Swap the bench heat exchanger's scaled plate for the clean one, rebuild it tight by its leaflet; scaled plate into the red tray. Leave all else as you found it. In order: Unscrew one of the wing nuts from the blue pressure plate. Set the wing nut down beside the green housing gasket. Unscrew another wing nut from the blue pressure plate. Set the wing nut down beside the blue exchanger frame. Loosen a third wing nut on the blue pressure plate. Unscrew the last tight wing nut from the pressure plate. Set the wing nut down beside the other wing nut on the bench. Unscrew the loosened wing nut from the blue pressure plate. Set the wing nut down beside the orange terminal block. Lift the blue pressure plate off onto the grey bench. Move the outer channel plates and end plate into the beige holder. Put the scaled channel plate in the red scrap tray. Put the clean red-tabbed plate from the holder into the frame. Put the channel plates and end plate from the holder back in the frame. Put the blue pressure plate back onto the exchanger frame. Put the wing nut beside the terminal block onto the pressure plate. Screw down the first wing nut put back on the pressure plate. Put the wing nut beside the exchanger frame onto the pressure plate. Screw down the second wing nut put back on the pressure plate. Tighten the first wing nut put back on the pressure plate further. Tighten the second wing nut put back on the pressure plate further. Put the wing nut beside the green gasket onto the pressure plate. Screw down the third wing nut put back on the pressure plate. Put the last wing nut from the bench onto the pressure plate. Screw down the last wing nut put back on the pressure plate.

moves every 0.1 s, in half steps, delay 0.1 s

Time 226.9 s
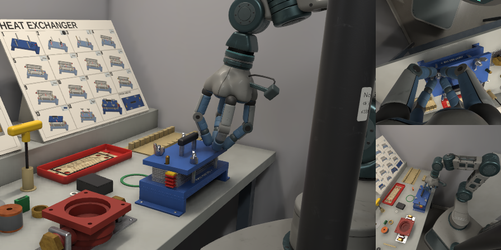C515 R521567469483598501402483510016t500482657i519500658m500517658r482500658e591482432

R502500499478610501500
R500502500480610500500i497500498
R500502500481610501500
R500500500481610501500i496500498
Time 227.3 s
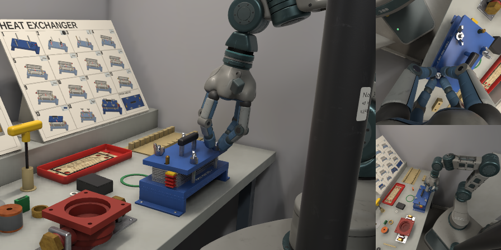C515 R521567469483599500440489579016t500482657i520500658m500517658r482500658e590482432

R500500500481610501500
R500500500481610501500i495500498r502500500
R500500500481610501500
R500500500481606501500r502500499e501496504
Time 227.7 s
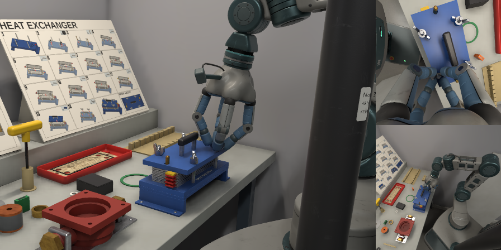C515 R521567469483599501514502599016t500482657i519500658m500517658r481500658e590483432

R500500500484586502500i495500498
R502500499488560501500
R500500500493532500500i494500498r503500498
Rr504500498
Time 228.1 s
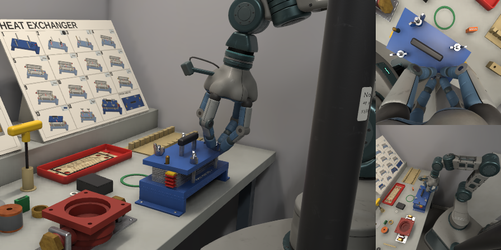C515 R521567469483598500568512572016t500482657i519500657m500517658r481500658e590482432

hold
Rr505500498
R502500499500508500500
R502500499493542500500i494500498r506500498
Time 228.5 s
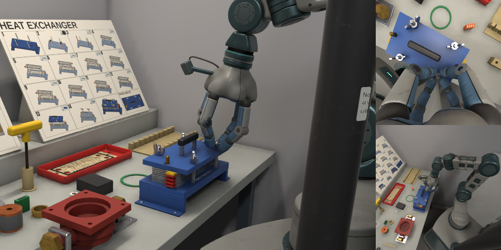C515 R521567469483598500572513569016t500482657i518500657m500517658r480500658e590482432

R502500499487570499500
R500500500490556500500r506500497
R501502502496526501500i491500497
Rr512500495
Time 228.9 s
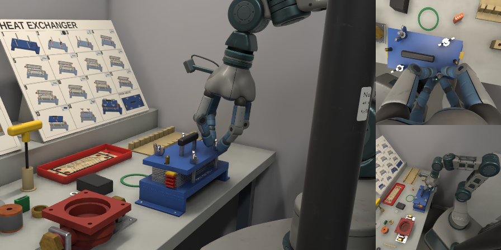C515 R520566468483599500590516541016t500482657i521500659m500517658r476500660e590482432

Ri489500496r514500495
R505502504500500500500t500498500i492500495m500503499r512500494
R506498505504482499500i491500495r513500493
R506492505506464498500r514500493
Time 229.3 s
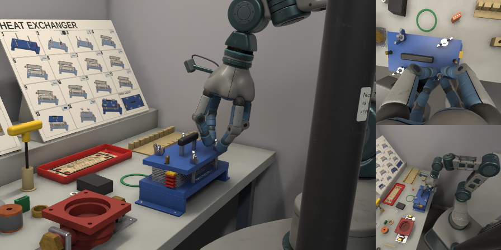C515 R520566468482598500590516539017t500482657i521500659m500518658r476500660e590482432

R504478505504470499500i491500495m500501500r514500493
R502464503504480499500t500495500i496500495m500504500r508500494
R500450503510452497500i499500497
R494442499514410492500t500494500i509500502m500505500r493500501
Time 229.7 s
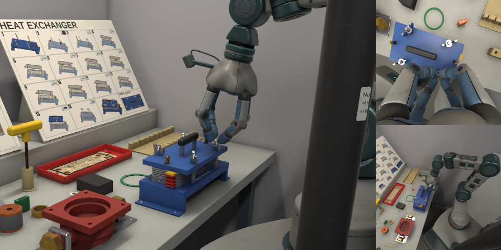C515 R521562469483599500581514557022t500479657i515500655m500521657r486500654e591483431

R494436499515388489500t500485500i522500503m500515500r477500504
R493434500515384489500t500475500i532500503m500526501r465500505
R490436500512384489500t500470500i536500501m500533500r461500503
R483438497510384490500t500477500
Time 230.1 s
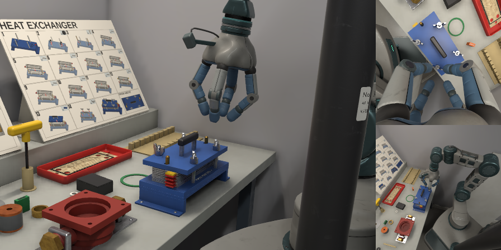C515 R520549469489599500523502597053t500463658i534500657m500535658r468500656e589483432

R470448497507384490500
R459458495505386489500i506500500
R449478495505394489500m500502500e428496548
R449494495501406492500e433498534
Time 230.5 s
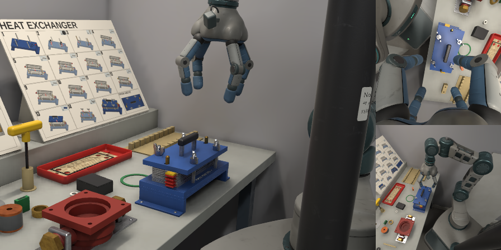C515 R515538468496600500443498582099t500441658i558500657m500559657r441500657e581481437

R466504498501440494500e459498515
R485502496500476497500e485500503
R499500498500496500500e498500501
hold
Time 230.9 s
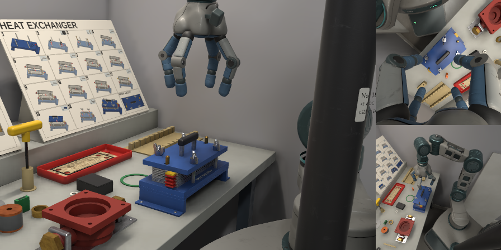C515 R508537467500600501412500548100t500440658i559500657m500560657r441500657e571481442

hold
hold
hold
hold
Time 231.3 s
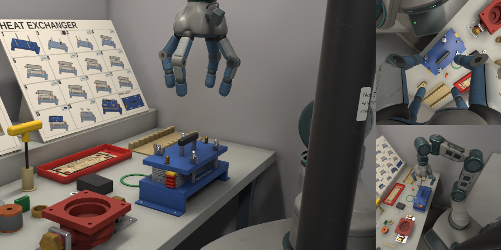C515 R508537467500600500412500548100t500440658i559500657m500560657r441500657e572481442

hold
hold
hold
hold
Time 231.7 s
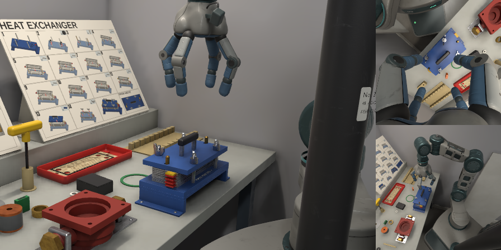C515 R508537467500600500412500548100t500440658i559500657m500560657r441500657e572481442

hold
